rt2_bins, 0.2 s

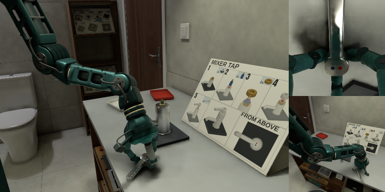R 262 -413 837, 20 3 -98, 35 93 10, 30, tips 0 -26 151, 21 12 152, -17 10 150. Camera -126 -830 1229, 65 70 -31, 72 -69 -4

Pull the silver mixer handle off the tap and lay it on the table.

0 128 128 127 128 128 128 200 128 124 129 132 130 130 123 131 130
